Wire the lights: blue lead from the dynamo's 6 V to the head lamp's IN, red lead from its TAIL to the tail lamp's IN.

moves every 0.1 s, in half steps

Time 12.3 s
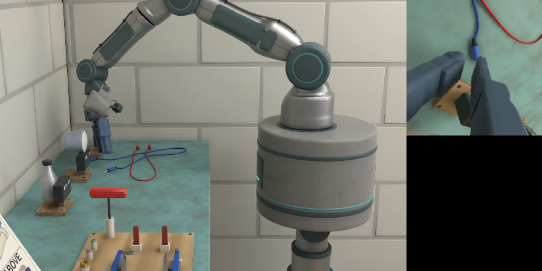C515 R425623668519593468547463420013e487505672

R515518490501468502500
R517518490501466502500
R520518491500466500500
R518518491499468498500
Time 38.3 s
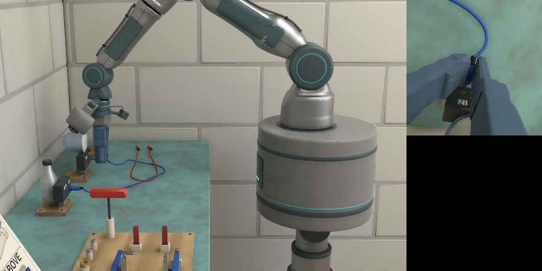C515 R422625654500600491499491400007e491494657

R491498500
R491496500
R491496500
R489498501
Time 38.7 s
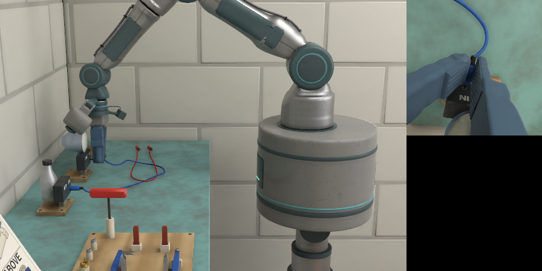C515 R421625654500600491499491400007e490496657

R487498502
R487498500
R487498500
R485498501
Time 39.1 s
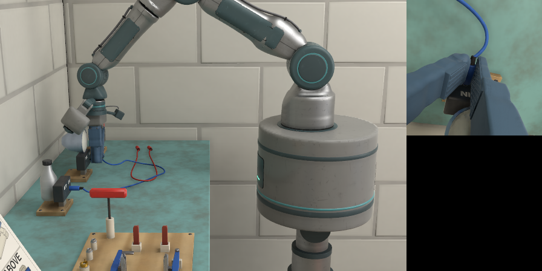C515 R419625654501600491499491400007e489497657

R482498500
R480498501
hold
R491498500
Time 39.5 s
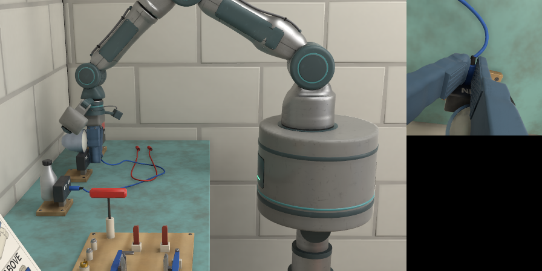C515 R418625654501600491499491400007e489498657

R496498500
R498498501
hold
hold
R500498500
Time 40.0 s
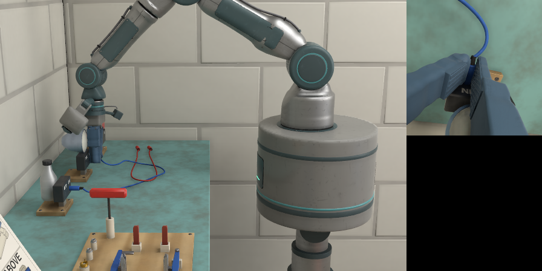C515 R418625654500600491499491400007e489498657

R503498501
R504498500
hold
hold
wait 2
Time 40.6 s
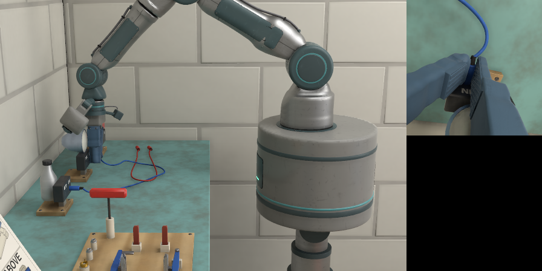C515 R418625654500600491499491400007e490497657

R503498501500500500510
R503494501500500500506
R504480498
R513462498501502502500
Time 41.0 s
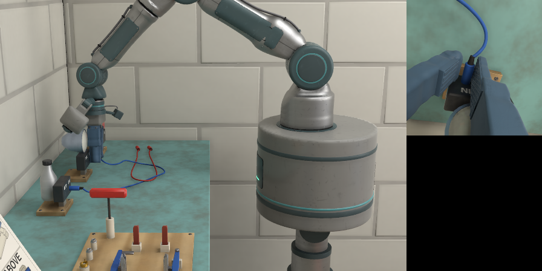C515 R419624654500600491499491400013e490496656

R538446502504514505500
R562442510507526510500
R569452542508536516500
R560468575509540518500
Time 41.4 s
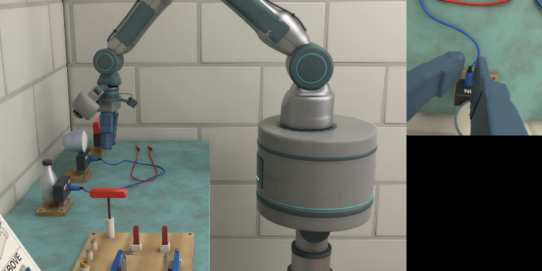C515 R429614657492600496483495402013e501482656

R546482600506540517500
R533488606503538516500
R530494610501538515500
R531498607498540514500
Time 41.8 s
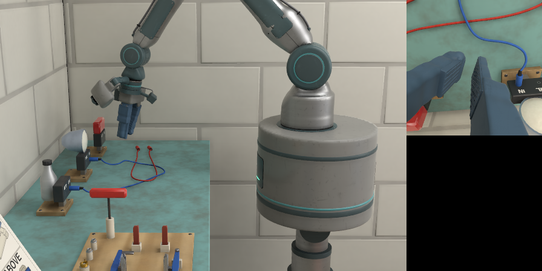C515 R437611678479598502457493410013e510475665

R533506606493540512500
R532512604485540511500
R531518603481540511500
R530520601480542509500
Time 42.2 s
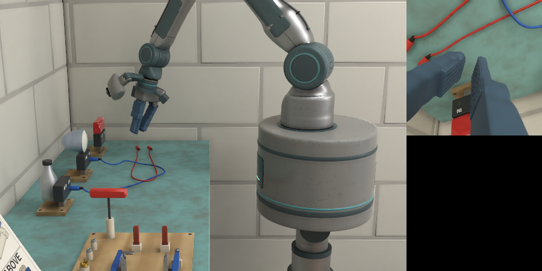C515 R443614700471596500434480427013e514475678

R530522601477542507500
R531524596473540504500
R528524586475534503500
R523522571479530501500
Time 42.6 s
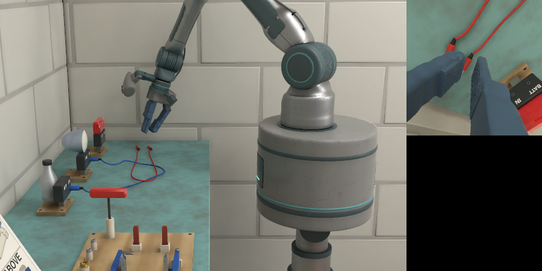C515 R449619720467594491418467453013e516481694

R517514549485522501500
R514508529489514501500
R506502513
hold
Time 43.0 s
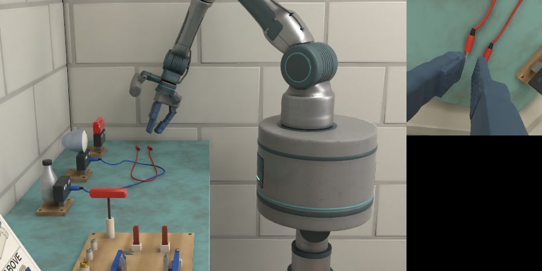C515 R452622728465593486414462466013e517485701

R501498497
hold
hold
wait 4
R501508488
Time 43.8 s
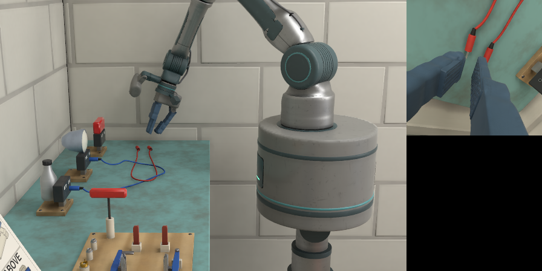C515 R452622728465593487414463466013e517485701

R499520479
R497532470
R497536470500498500500
R497536475
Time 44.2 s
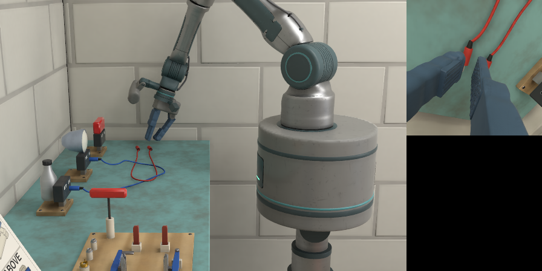C515 R451628723465593486414463466013e514488701

R499532483
R500528491
R502522495
R501514497
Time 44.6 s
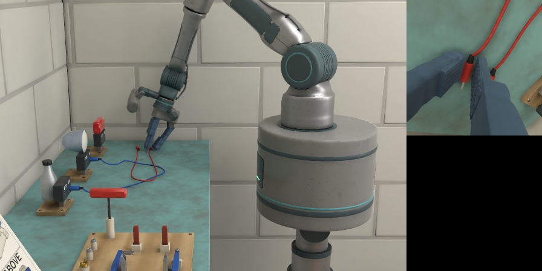C515 R450635721466593486414463465013e510492702

R501508497
R502504499
hold
R501504497500500500488
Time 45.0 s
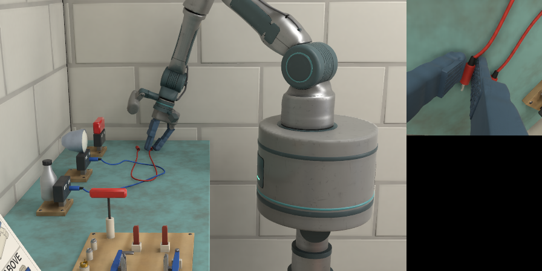C515 R451636721466593486414463465012e510492702

hold
hold
hold
hold
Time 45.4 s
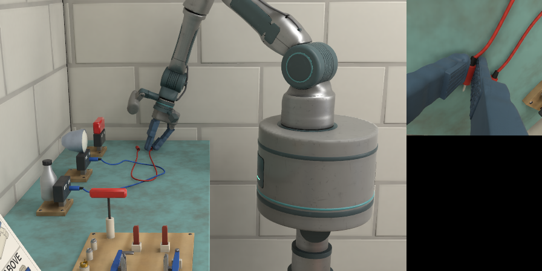C515 R451636721466593486414463465007e510492702

hold
R501482497501496502500
R498462492504492500500
R497436470513484498500
R495426443521474499500
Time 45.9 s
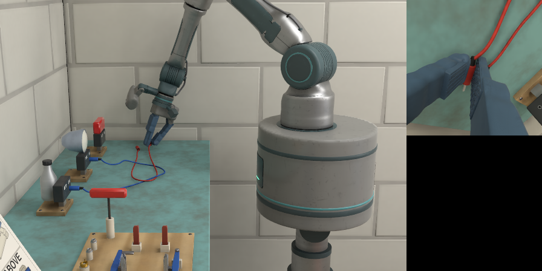C515 R450629719466593488416464459007e512487698

R491436416525466497500
R486456400527464496500
R484470392526462494500
R485474390525460492500
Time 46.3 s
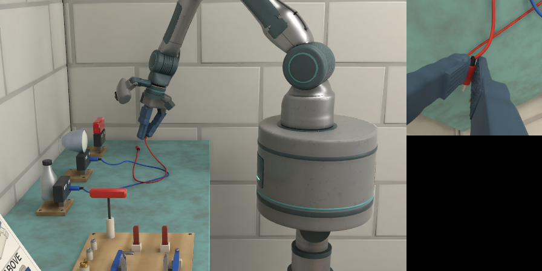C515 R447619700471596498429477433007e513477680

R485478390523458491500
R485484390521458488500
R485496390517456485500
R483504391515456484500
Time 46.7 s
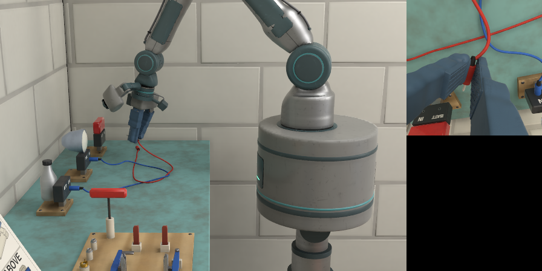C515 R443616677478597505452494412007e510475664

R485514390510454484500
R485520390507454483500
R478524393506456480500
R468526400504458480500
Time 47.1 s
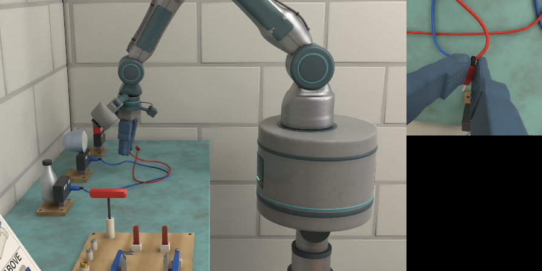C515 R439620654489599507483505402007e503480651

R452524428502470481500
R442518457502482486500
R448512483502492490500
R465506497
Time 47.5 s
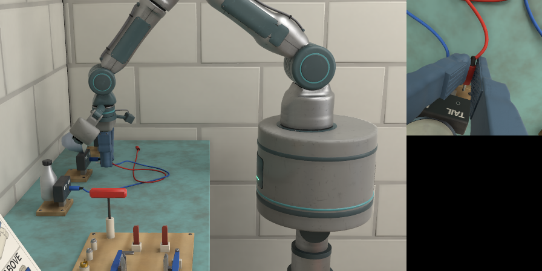C515 R428625643500600509499509400007e493492645

R486500502500500500500
hold
hold
R501498502
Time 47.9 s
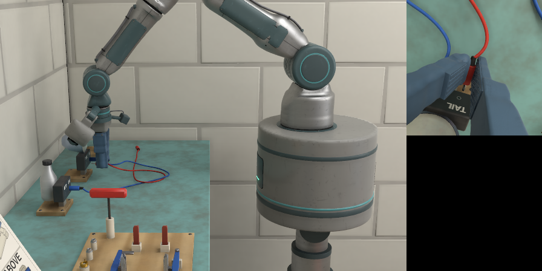C515 R426625643500600509499509400007e492493645

hold
R499498503
R497498504
R493498503
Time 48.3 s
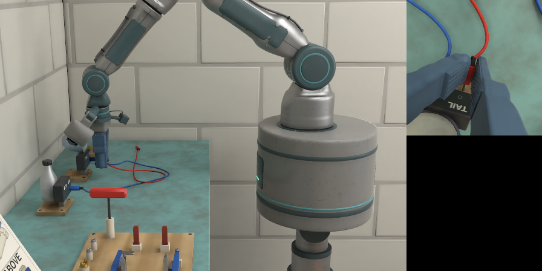C515 R425625644500600509499509400007e492494645

R493498503
R492498502
R492498502
R492498502
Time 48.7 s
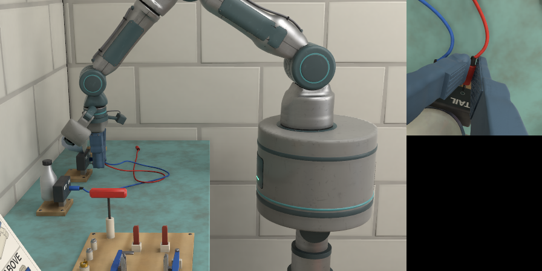C515 R423626644500600509499509400007e491495645

R492498502
R491496500
R489496501
R487498502
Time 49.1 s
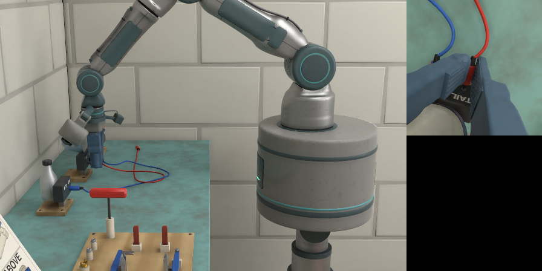C515 R421626644500600509499509400007e490496645

R487498502
R487498502
R487498502
R483498501
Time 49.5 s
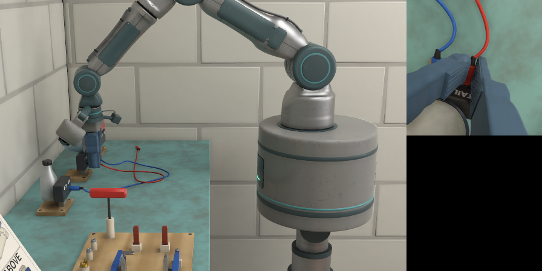C515 R420625644501600509499509400007e489497645

R481498502
hold
hold
R494498501
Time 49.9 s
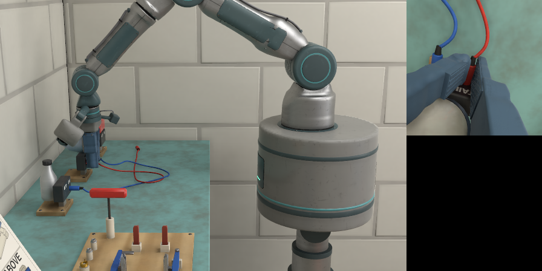C515 R419625644501600509499509400007e489498645

R498498501
hold
hold
R501498502
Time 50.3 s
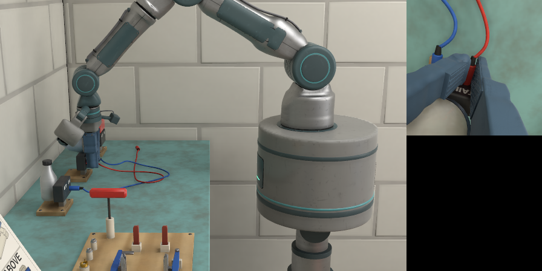C515 R419625644500600509499509400007e489498645

R505498502
hold
hold
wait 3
R505498502500500500510
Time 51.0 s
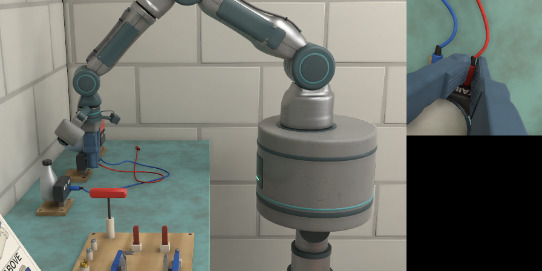C515 R419626644500600509499509400007e490497645

R503498501500500500506
hold
hold
R504488500
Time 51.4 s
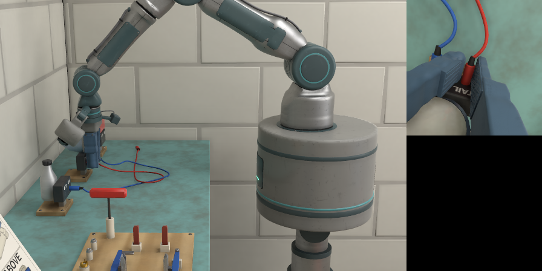C515 R419625644500600509499509400013e490497645

R506472499
R522454500500508504500
R550444503499520512500
R562446523497530517500
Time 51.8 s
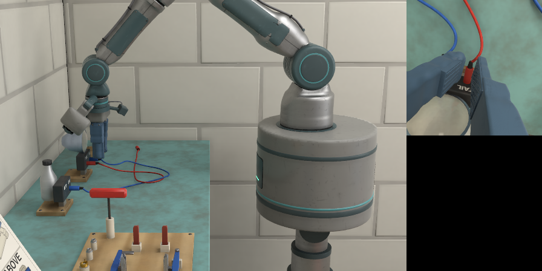C515 R425617644495600508490508401013e496489645

R556458557497536521500
R540474589495538522500
R527482602494536520500
R518486607493534517500
